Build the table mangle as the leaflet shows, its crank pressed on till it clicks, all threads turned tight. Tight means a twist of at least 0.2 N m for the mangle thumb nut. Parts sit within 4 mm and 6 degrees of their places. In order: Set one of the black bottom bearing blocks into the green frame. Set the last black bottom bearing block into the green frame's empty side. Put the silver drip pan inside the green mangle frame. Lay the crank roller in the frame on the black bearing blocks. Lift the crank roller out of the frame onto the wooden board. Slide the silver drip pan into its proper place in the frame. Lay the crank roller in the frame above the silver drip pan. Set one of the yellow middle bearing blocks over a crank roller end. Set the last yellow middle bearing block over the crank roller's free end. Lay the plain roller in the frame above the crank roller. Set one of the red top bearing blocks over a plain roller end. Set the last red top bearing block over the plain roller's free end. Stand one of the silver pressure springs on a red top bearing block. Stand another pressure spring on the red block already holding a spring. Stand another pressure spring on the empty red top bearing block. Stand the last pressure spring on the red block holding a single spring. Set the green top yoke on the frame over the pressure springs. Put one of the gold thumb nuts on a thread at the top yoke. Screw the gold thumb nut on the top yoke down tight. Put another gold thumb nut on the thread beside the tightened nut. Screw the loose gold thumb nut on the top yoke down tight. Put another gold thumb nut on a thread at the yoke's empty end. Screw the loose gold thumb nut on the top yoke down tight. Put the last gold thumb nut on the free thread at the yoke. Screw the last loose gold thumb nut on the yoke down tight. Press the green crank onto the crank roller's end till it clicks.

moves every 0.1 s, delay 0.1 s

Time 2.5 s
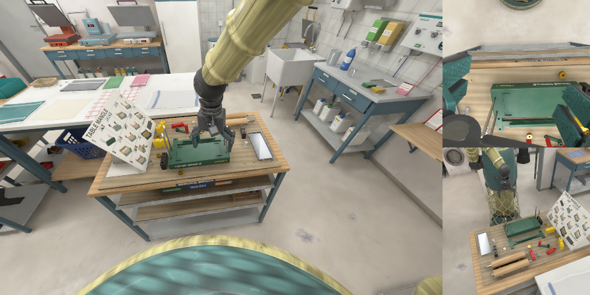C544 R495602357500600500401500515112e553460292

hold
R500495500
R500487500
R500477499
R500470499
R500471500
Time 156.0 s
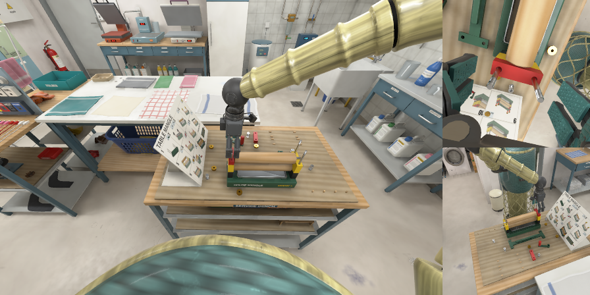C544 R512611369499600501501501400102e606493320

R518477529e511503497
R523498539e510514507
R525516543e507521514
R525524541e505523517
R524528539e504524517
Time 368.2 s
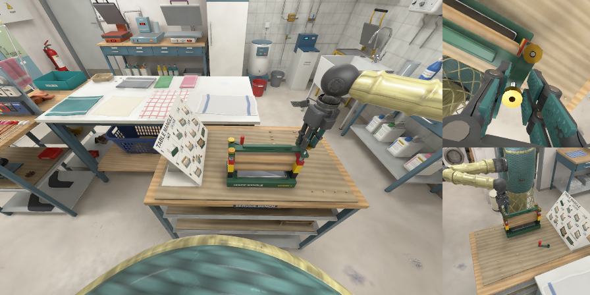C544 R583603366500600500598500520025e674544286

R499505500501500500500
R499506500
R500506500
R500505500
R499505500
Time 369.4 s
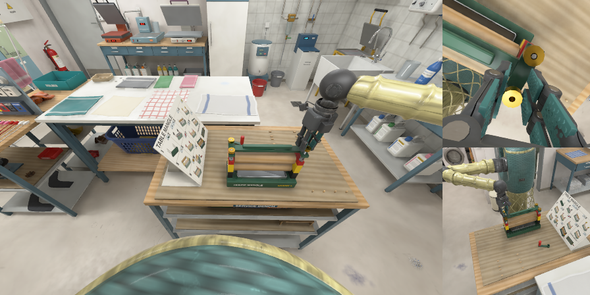C544 R583606366500600501598500520025e674545286

R500500500
R500501500
R500502500
hold
R499501501
R499502501
R499502500
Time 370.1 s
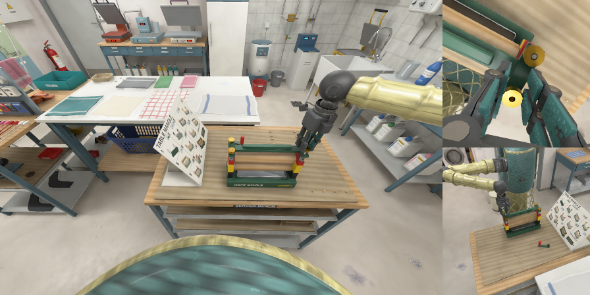C544 R583607367500600501598500520025e674545286

R499501500
R499501499
R499501499
R499501499
R500501499
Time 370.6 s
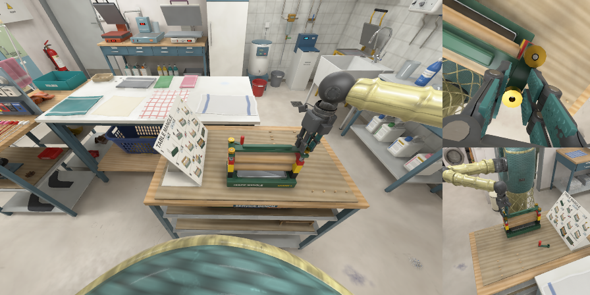C544 R583608366500600501598500520025e674545286

R500502500
R500502500
R500501501
R500500501
R500501501
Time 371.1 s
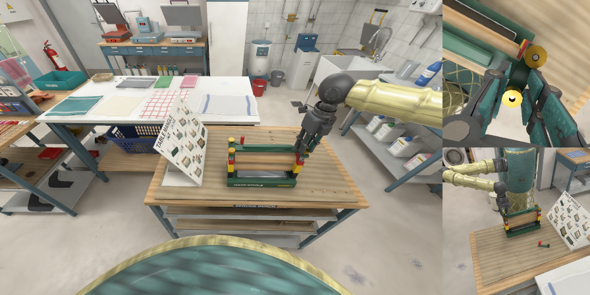C544 R583608366499600501598500520025e674546286

R500502502
R499502501
hold
hold
R498501500
R499501500
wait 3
R500501501501500500500
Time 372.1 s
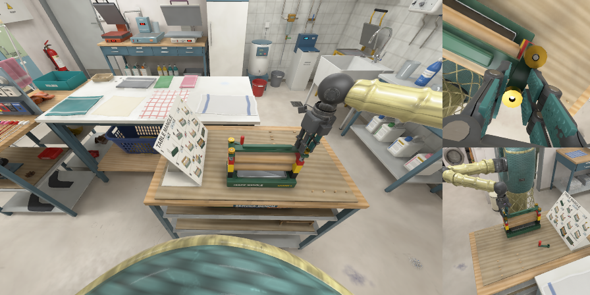C544 R583608366500600501598500520025e674546286

hold
R500502501
hold
R500500501500500500500
hold
hold
hold
hold
hold
R500500500
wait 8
R500500500500500500510
hold
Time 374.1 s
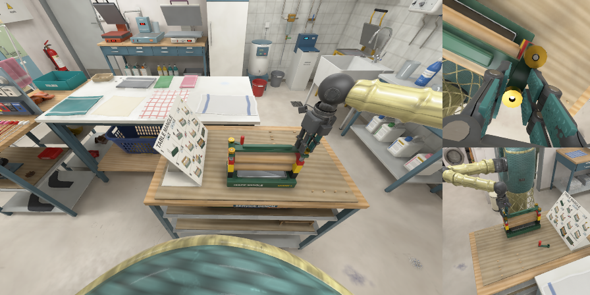C544 R583608366500600501598500520025e674545286

hold
hold
hold
hold
R499499497
R500499493
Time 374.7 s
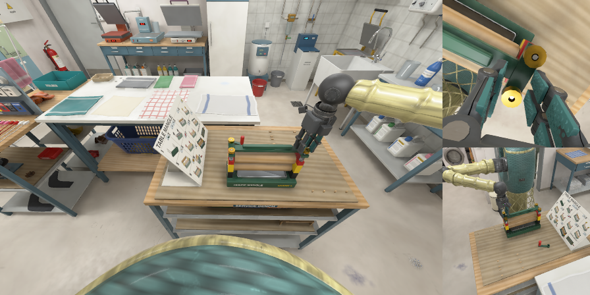C544 R583609366500600501598500520035e674546286

R501498491
R501498490
R501498493499500499500
R500499497
hold
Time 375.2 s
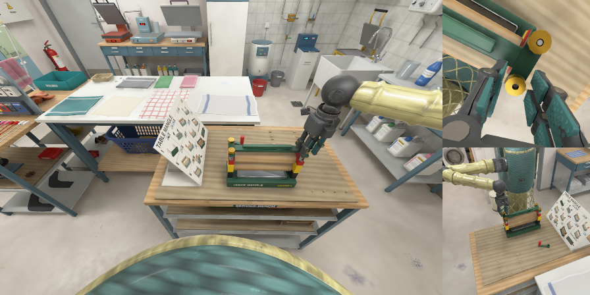C544 R584608362500600501598500520035e676545283

hold
hold
R500499499500522500479
R499499500500544500500e501497498
R499499500501552501500
R499500500500553500500e500496499
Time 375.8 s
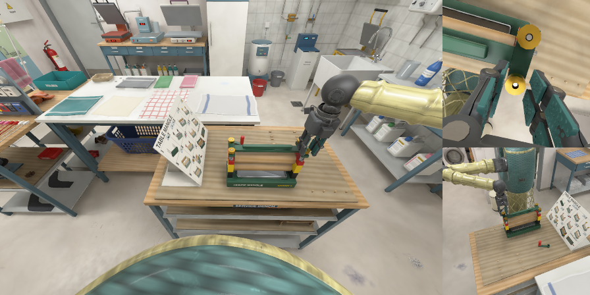C544 R584607362500600500599500488024e675544283

R500500500500553500500
R500500500500553500500e499495499
R500500500500553500500
R500500500500553501500e499494498
R500500500500553500500
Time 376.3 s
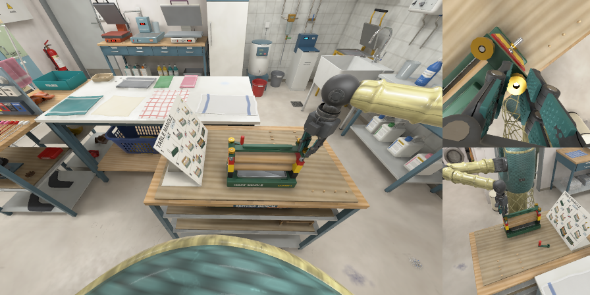C544 R584607362500600500545500411022e675541282

R500500500500553500504e499495499
R500500500501553500500
R500500500501553500500e499495499
R500500500500553500500
R500500500500553500500e498493499
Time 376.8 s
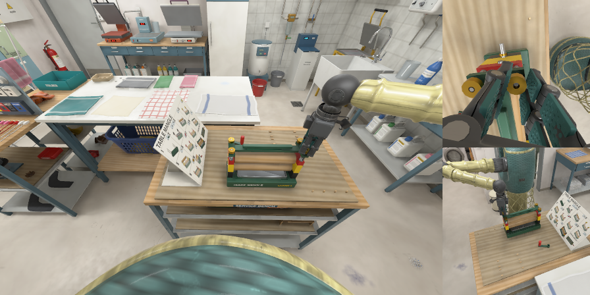C544 R584608362500600501451501413022e674538282

R500500500500553500500
R500500500500553501500e499495498
R500500500501552500500
R500500500500552500500e498493499
R500500500500553501500
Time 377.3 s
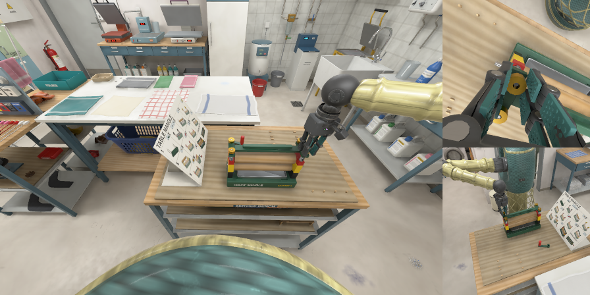C544 R584608362501600501400501492022e673534281

R500500500500553501500e498493498
R500500500500553500500
R500500500500553500500e498492499
R500500500501553500500
R500500500501553500500e498492498
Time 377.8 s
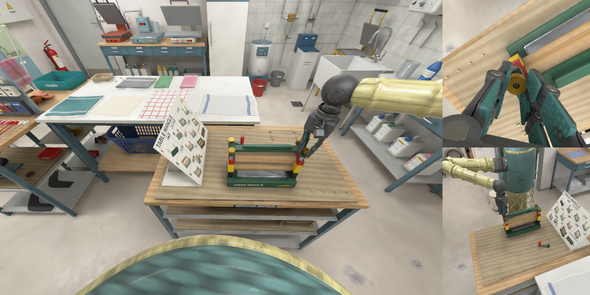C544 R584608362500600500438500579022e672529281

R500500500500553501500
R500500500500553501500e497491498
R500500500500552500500
R500500500500537500500e497493499
R500499500500517500500
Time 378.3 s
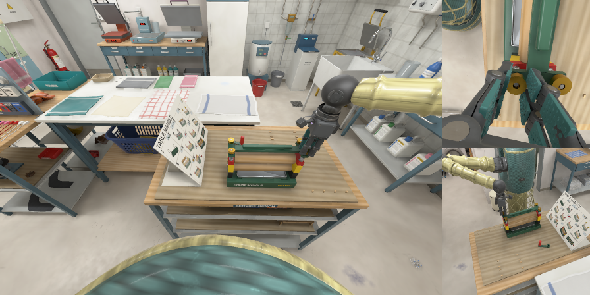C544 R584608362500600500531500595022e669524280

hold
hold
R500499500500477500512e502506501
R500499500500455499500
R500500500500447499500e504511502
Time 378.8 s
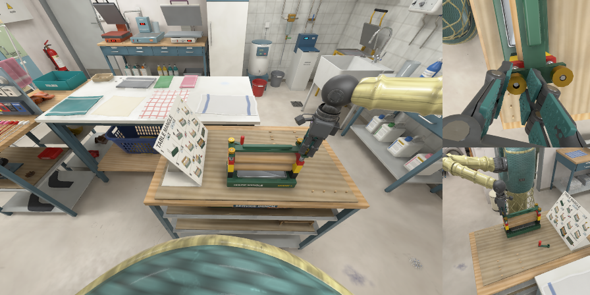C544 R585608362500600500534500594027e670524280

R499500500500447500500
R499500500500447500500e504511501
R499499500500447500500
R499500500500447499500e504510501
R500500500500447499500
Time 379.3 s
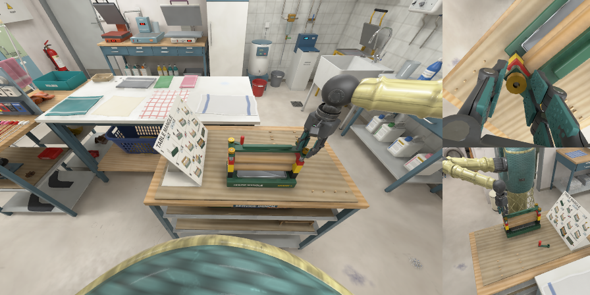C544 R584608362500600501440500580034e671529280

R499500500500447500500e503510501
R499500500500447500500
R499500500500447499500e503508501
R499500500500447499500
R499500500500447500500e503509501
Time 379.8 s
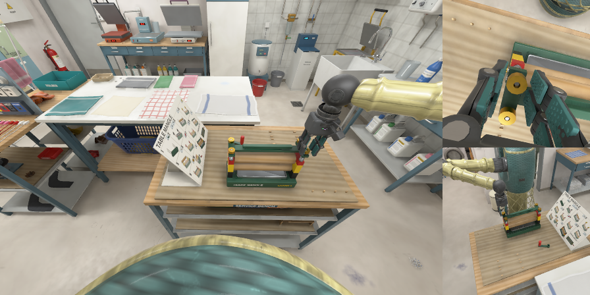C544 R584608362500600501400500494034e673534281

R500499500500447500500
R500500499500447499500e502508501
R500500500500447499500
R499500500500447500500e502508501
R499499500500447500500
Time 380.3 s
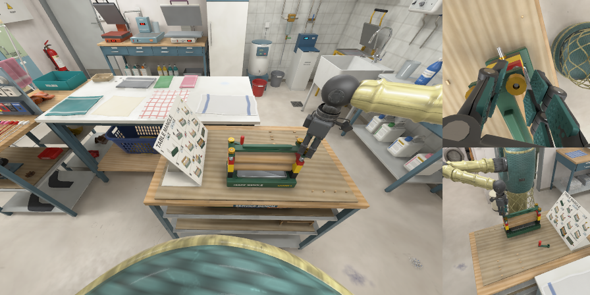C544 R584608362500600501450501413034e674538281

R499500499500447499500e501507502
R499500500500447499500
R499500500500447500500e502509501
R499500500500447500500
R500500500500447499500e501507502
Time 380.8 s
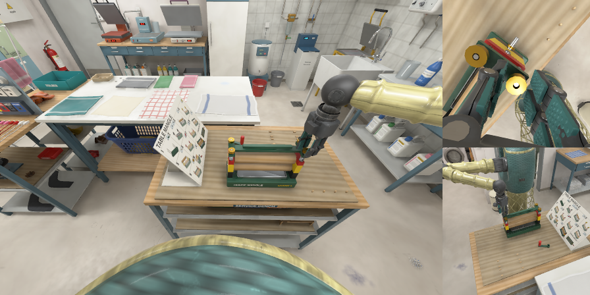C544 R584608362500600500545500411034e675542282

R500500500500446499500
R499500500500447500500
R499499500500447500500e501506501
R499499500500447499500
R500500500500451500500e501507501
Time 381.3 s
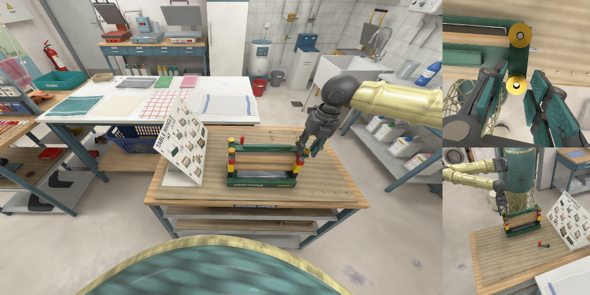C544 R584608362500600501599500489034e676545283

R499500500500469500500
R500500500500489500500
R499500500500498500500
hold
R499500499500504500481
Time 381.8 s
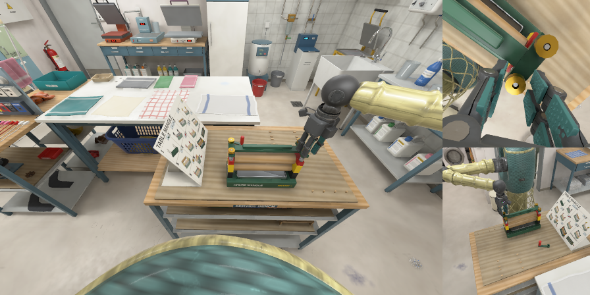C544 R584608362500600501593500536034e676546283

R500499499500522500500
R500499500500541500500e499495499
R499499500500551500500
R499499500500553500500e499496500
R499499500500553500500
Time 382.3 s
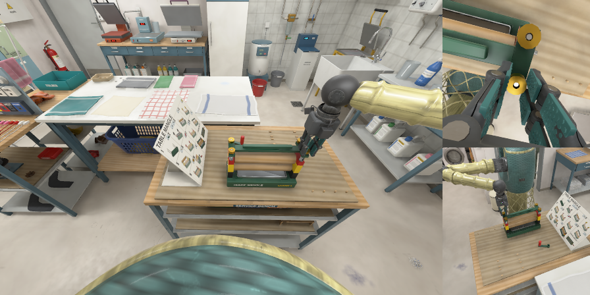C544 R584608362500600501599500486023e675544282

R499499500500552501500e499496499
R499499500501552501500
R499499500501553500500e499495499
R499499500500553500500
R499499500500552501500e499495499
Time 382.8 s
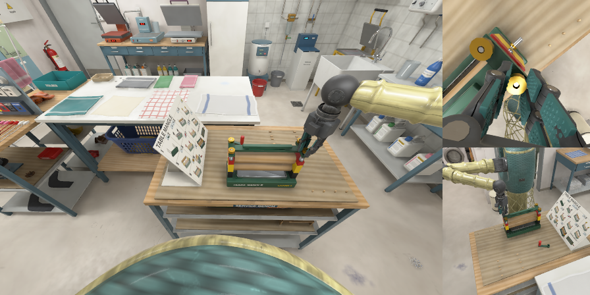C544 R584608362500600500544500410022e675541282

R499499500501552500500
R499499500500553500500e499494499
R499499500500553500500
R499499500501553500500e499494498
R499500500500552501500
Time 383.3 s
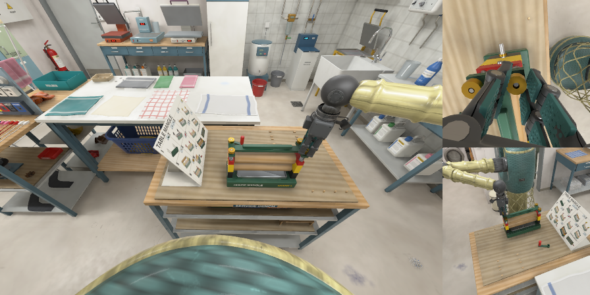C544 R584608362501600500450501414022e674538282

R499500500500552501500e499494498
R499500500500553500500
R499500500500553500500e498494500
R499500500500552501500
R499500500501552501500e498493498
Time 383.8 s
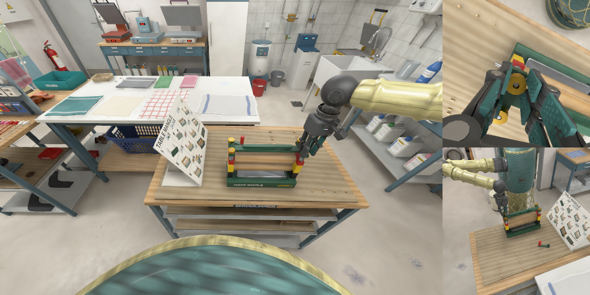C544 R584608362501600500400501494022e673534281

R499500500500553500500
R499500500500553501500e498493498
R499500500500552501500e498495499
R499500500500552501500
R499500500501553500500e497491499
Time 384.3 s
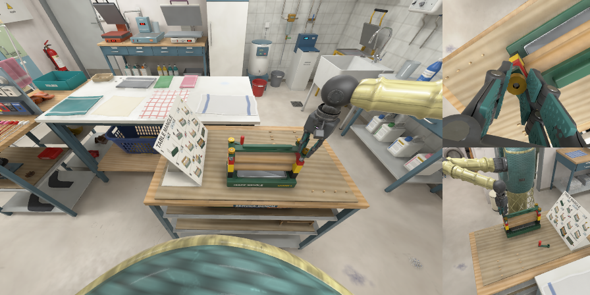C544 R584608362500600500439500579022e671530281

R499500500500553500500
R499500500500553501500e497492498
R499500500501549501500
R499500500500531500500e498495500
R499500500500511500500
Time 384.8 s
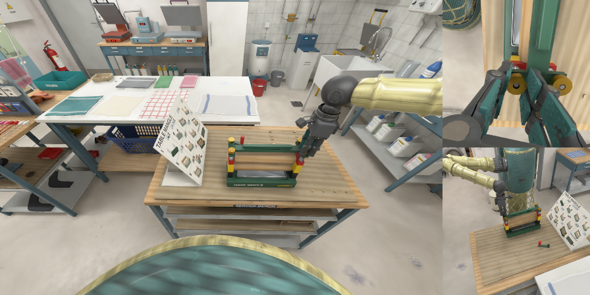C544 R584608362500600501530499595022e669524280

hold
hold
R499500500500478500511
R499500500500456500500e503509501
R499499500500448500500e505513501
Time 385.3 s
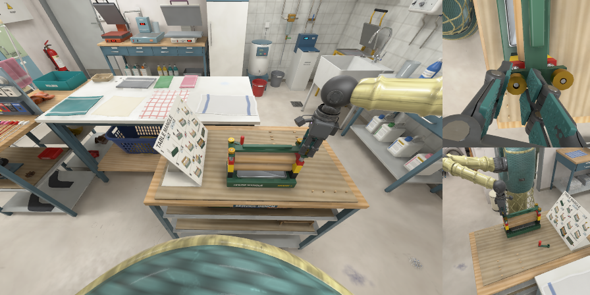C544 R584608362500600500528500596029e670524280

R500500500500448500500
R500500500500447499500e504510501
R499500500500447499500
R499500500500448500500e503510501
R500499500500448500500
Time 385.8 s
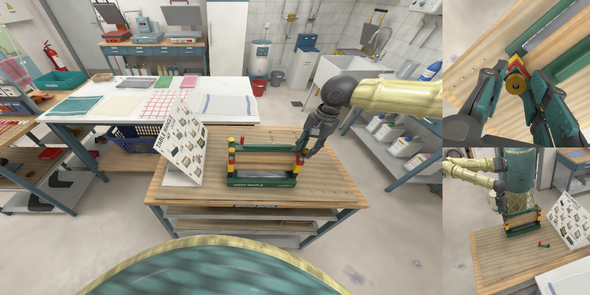C544 R584608362501600500436500577033e672530281

R500500500500447500500e503509501
R499500500500448499500
R499500500500448499500e503509502
R499500500500448500500
R500500500500447500500e503509500
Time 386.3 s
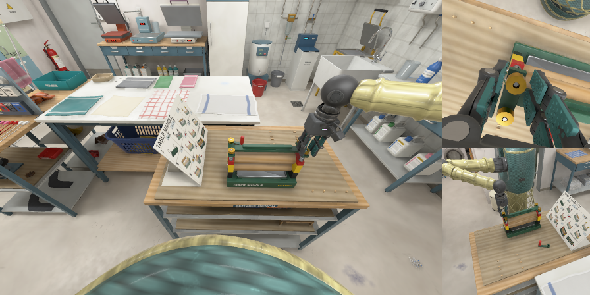C544 R584608362501600500400501490033e673534281

R500500500500447499500
R499500500500447499500e502509502
R499499500500448500500
R500500500500448500500
R500500500500448500500e502506500
